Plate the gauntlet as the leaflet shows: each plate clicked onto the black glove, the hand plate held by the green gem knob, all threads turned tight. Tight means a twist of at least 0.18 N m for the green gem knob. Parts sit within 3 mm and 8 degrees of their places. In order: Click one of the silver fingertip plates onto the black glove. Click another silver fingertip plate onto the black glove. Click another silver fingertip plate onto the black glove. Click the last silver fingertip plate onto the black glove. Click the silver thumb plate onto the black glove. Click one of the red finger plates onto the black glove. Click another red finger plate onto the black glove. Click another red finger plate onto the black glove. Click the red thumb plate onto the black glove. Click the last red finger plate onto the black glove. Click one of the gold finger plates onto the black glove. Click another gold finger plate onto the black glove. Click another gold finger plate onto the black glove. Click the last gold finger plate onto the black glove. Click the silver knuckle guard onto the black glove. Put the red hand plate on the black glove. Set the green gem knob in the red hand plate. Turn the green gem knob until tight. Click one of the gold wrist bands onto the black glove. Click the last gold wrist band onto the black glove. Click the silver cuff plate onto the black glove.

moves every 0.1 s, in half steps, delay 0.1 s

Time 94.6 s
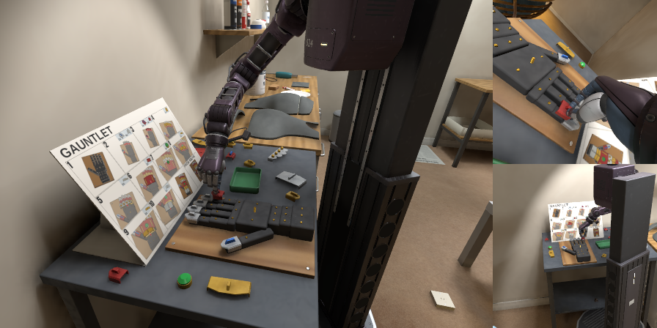C528 R482603408500600500479500402000t513534604i513549605m506538554r491535549l482535544e500540493

hold
hold
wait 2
R502500500500504500500
R504504503498508500500
R503506505496510499500
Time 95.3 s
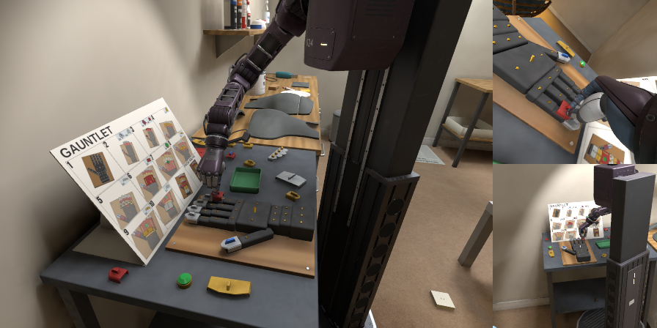C528 R481603408500600500477500403000t513534604i513549605m506538554r491535549l482535544e501541493

R504510503
R500512500
R500514498
R500514498
R500512498
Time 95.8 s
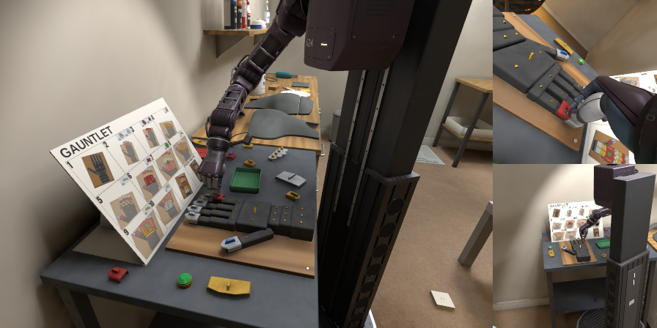C528 R482606408500600498474498404000t513534604i513549605m506538554r491535549l482535544e502541493

R500512498
R500514500
R502518500
R502522500
R502526498
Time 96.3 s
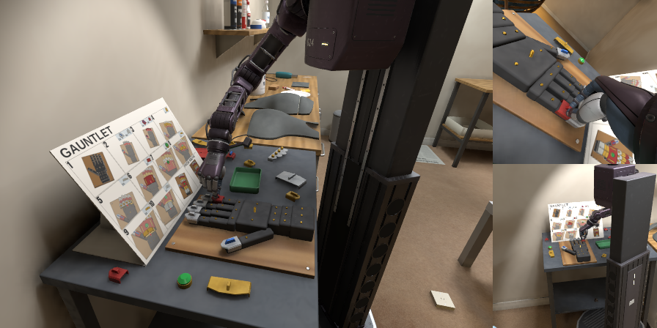C528 R481607408500600497474497404000t513534604i513548605m506538554r491535549l482535544e503542492

R502532498
R498502498
R500502498
R498502498500500500500
hold
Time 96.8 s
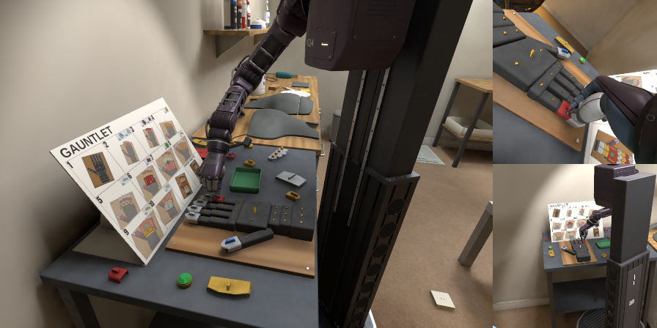C528 R481607408501600498474498404000t513533604i513548605m506538554r491535549l482535544e502542492

hold
R500502498
R502502498t500505499i500496499
R502500498t500501500i500499500
R499488504t500498500i500502500
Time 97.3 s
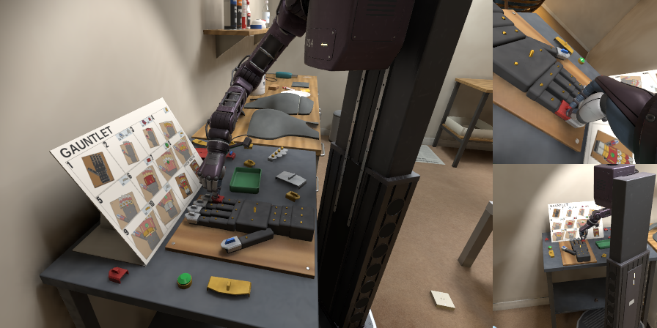C528 R481607408500600497474497404000t512534604i513548605m506538554r491535549l482535544e503542492

R493456513t501496500i500503500
R484432531502498500500t501490500i500507500m500500501r500500501l500500501
R467428563502496500500t500491500i499506500m500498503r500499504l500499503
R454446591502494500500m500499503
R447470606500494498500m500498504r500500503l501498504
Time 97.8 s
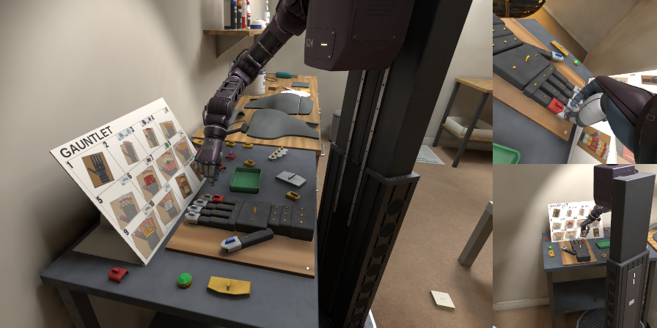C528 R478597415500600498475498403008t513526605i513555606m506537555r491535550l481535545e500535500

R449488612500494498500m500499503r500500503
R455496617500492500500t500499500m500499503r500500502l501499502
R468498624502492500500r500500502l500500502
R488498626502492500500m500500502l500500501
R508500626502492500500m500501501
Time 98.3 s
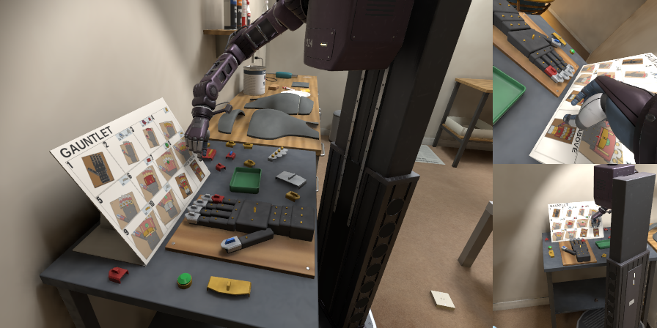C528 R466592446500600499481499402010t513523605i512556605m506535560r491534555l482533550e501512517

R525502623502492500500
R518506616502492500500m500501501
R484512603502492500500
R441520582
R404528553
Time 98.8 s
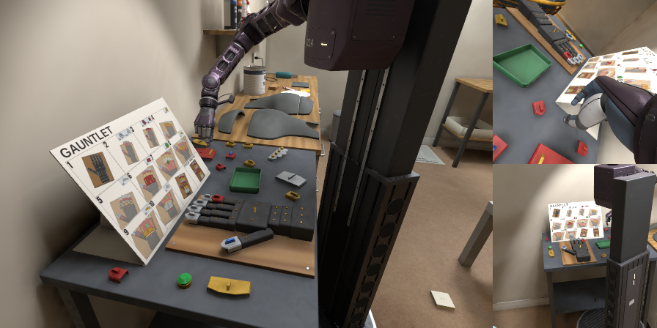C528 R468593473500600500487500401011t513523605i512556605m506536562r491534555l482533550e508505524

R387536527
R385542506
R403544493502498500500
R438544482
R467536479
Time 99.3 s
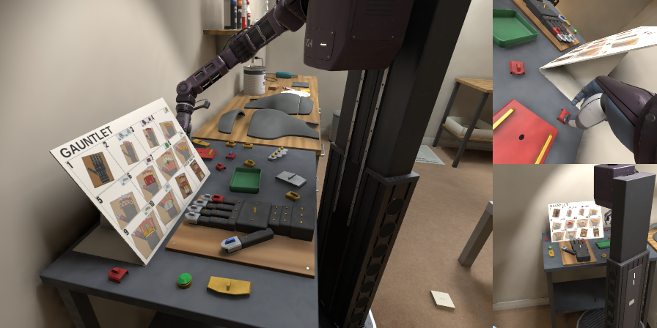C528 R444602480500600499488499401011t513523605i512556605m506536562r491534555l482533550e497521510

R487524485
R495510493
R501504496
hold
hold
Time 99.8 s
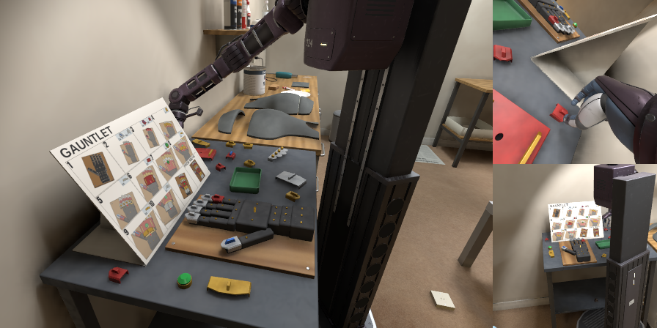C528 R439608478500600500489500401011t513523605i512556605m506536562r491534555l482533550e493526501

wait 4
R502498498
hold
hold
R500512498t500505500i501494500
R500526498500502500500
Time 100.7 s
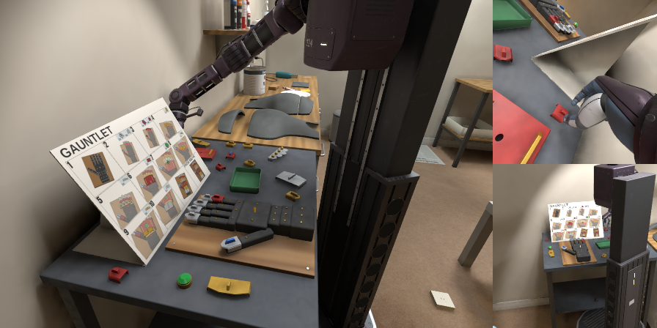C528 R439609478500600500489500401010t513523605i513555606m506536562r491534555l482533550e493527501

R500528498t500505500i501494500
R500520498t500505500i500494500
R502508498500500500500t500505500i500495500
Rt500505500i501494500
Rt500505500i501494499
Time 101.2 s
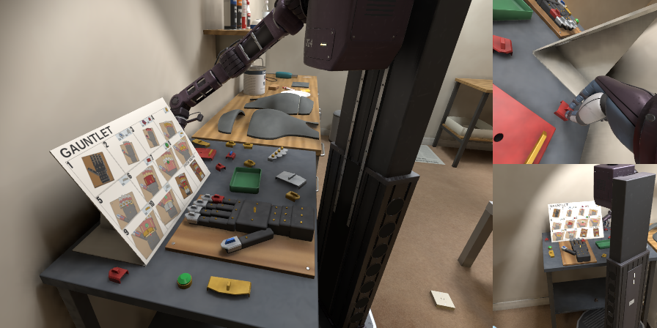C528 R439613478500600500488500401000t513530605i513547606m506536562r491534555l482533550e492530496

Rt500503499i501495498
Rt501508497i501491496m500500498r500500498l500501498
Ri501492497m500500497l501500498
Rt501510497i501491498r500500498l501500498
R500496498m500500497r500500498l501500498
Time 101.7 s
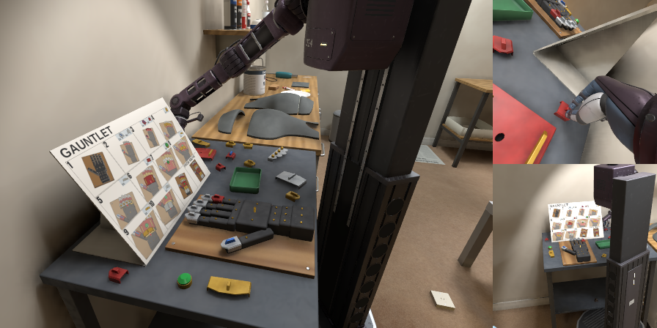C528 R439613478500600500488500401000t513531605i514546606m506536559r491534553l482533548e492530496

R500494498t501509497r500500498
R506476503e505478527
R516446513m500500497r500500498l500500498
R543426519
R581426512
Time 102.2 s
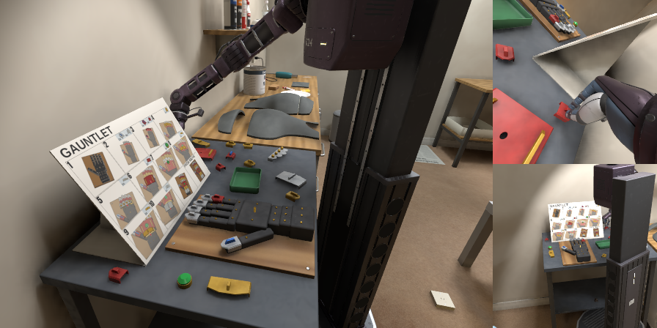C528 R442605480500600501488501401000t512531605i514545606m506536555r492534550l482533545e496522507

R613436498m500501499r500501498l500501499
R625450484
R620462458
R602474426
R571482396498502498500
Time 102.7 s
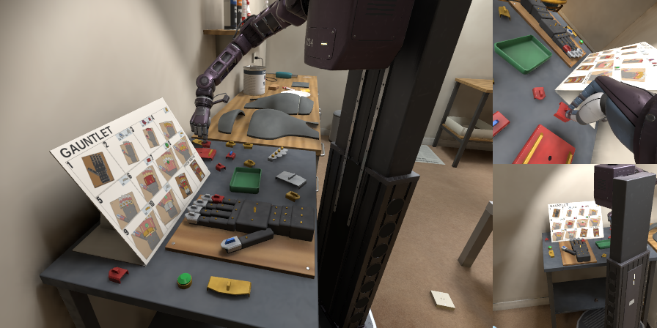C528 R467594475499600501488501401000t512531605i514545606m506537554r492535549l482534544e508507523

R541490376498504498500
R518496365498506500500e464540466
R511498361e460556455
R509498361500506500500
R510498363500506500500
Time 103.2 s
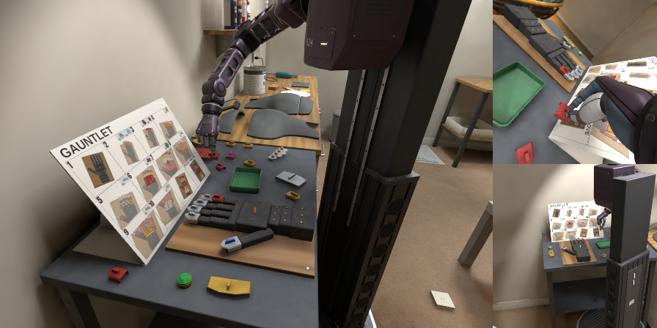C528 R475593445500600500485500401000t512531605i514545606m506537554r492535549l482534544e503511519

R510500363500506500500
R508504365500506500500
R508514367500506500500
R508526375500506502500
R507538403
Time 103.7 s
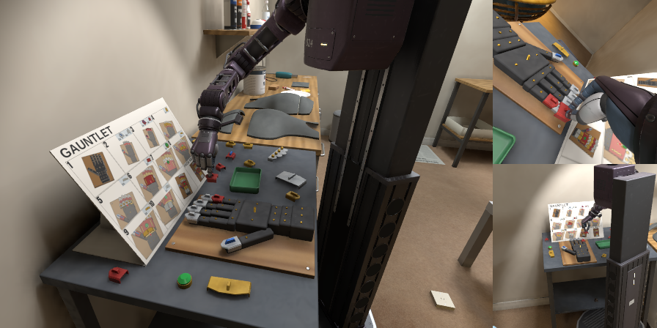C528 R477595410501600500479500402000t512531605i514545606m506537554r492535549l482534544e496535495

R506546438
R503542472
R502526490
R503512496
hold
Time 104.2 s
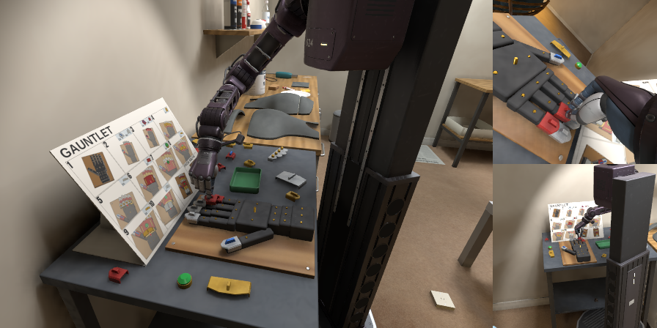C528 R477603401500600500479500402000t512531605i514545606m506537554r492535549l482534544e497541486

hold
Rt502509497r500501499
hold
hold
R500500498
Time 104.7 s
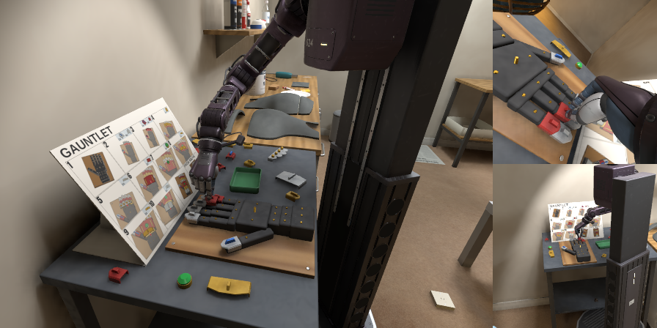C528 R478603401500600500479500402000t513531605i514545606m506537554r492536548l482534544e497541486

R500500498500502500500
R499502496496510499500
R499504496492518500500
R498508498492514500500
R500512498
R500514498
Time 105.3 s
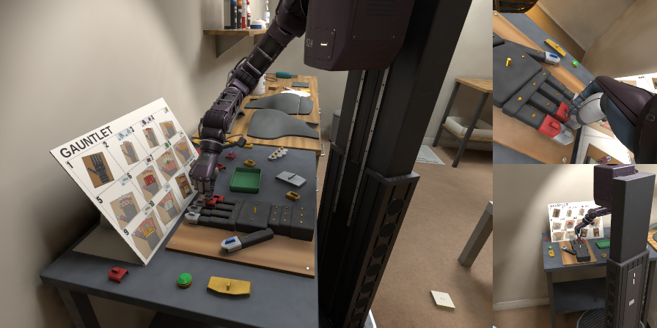C528 R477604401500600496471496404000t513531605i514545606m506537554r492536548l482534544e500544487

R500514498
R500512498
R500512498
R500512498
R500518498
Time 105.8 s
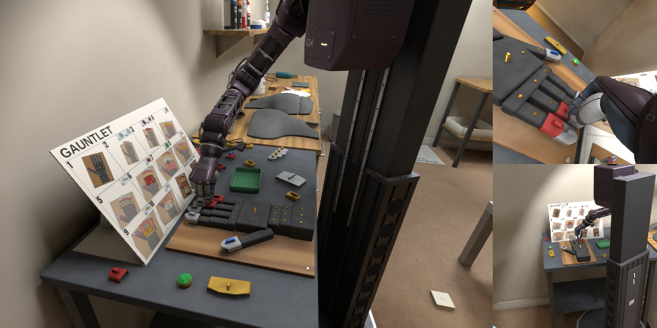C528 R477607401500600495471495404000t513530605i514544606m506537554r492536548l482534544e501544486

R500522498
R502526498
R500530498
R496502497
R498502498
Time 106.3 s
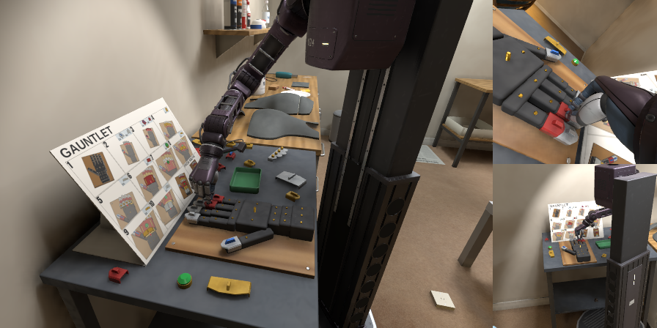C528 R477607401499600495471495405000t512530604i514544606m506537554r492536548l482534544e501544485

hold
Rt500511497
hold
hold
R500502498t501507498i501495498
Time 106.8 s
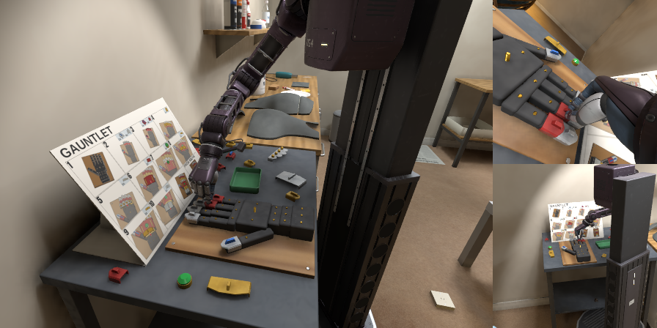C528 R477607401500600495471496404000t512530605i514543606m506537554r492536548l482534544e501544486

R502494502500502500500t500502500i500499500
R501466515500504500500t500499500i500501500
R502436533500508500500t500497500i499503501
R502428572502516500500t500493500i499508500m500500501r500500501l500500501
R504442603502524498500t500492500i498514500m500499504r500500503
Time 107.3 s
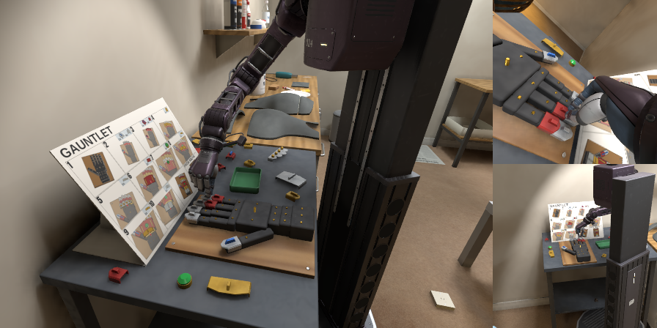C528 R477601404500600495468496405000t512529605i514543605m506537554r492536548l482534544e501542490

R504466625504528499500t500495499i499511499m500499506r500500503
R505484631504530499500m500499504r500498505l501498503
R504496633502532498500i500502500m500499503r500499504
R502500635502532498500m499500502r500500502
R502508633502530498500t500501500r500500502l500500502
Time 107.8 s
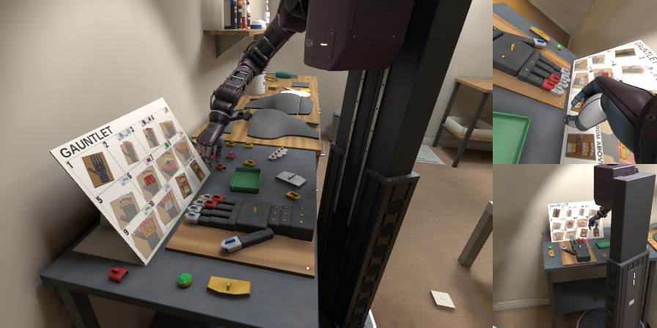C528 R477593433500600498447498415012t513522604i513556605m506536560r492534553l482532547e511528513

R503518631504530499500
R503540619504528499500m500501501
R503558598504522501500l500500501
R502566562502514500500
R502560531502508500500
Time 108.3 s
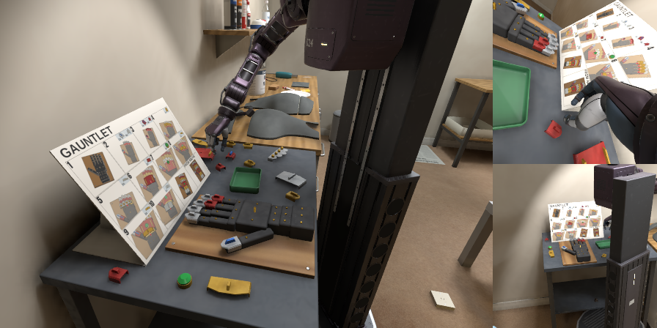C528 R478601465500600500428500431011t513523604i513556605m505537562r492534555l482532550e522516525

R500540508
R500520502
R498506498
R500502498
hold
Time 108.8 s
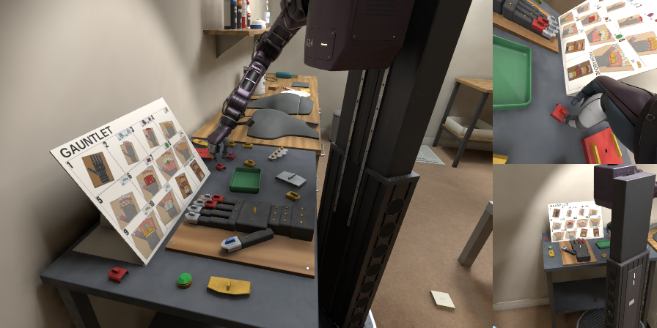C528 R478608467500600500426500432011t513523604i513556605m505537562r492534555l482532550e523519524

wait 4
R498500498
hold
hold
hold
R498514498t500504500i500495500
R498528498
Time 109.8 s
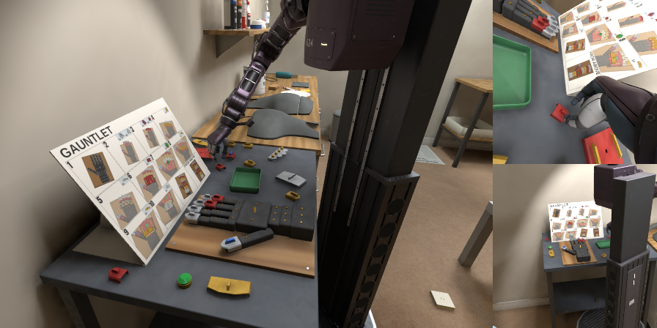C528 R478608467500600500426500432011t513523604i513556605m505537562r492534555l482532550e523520523

R498530498i500495500
R498520498t500503500i501494500
Rt500503500i501495500
Rt500503500i501494500
Rt500503501i501494500
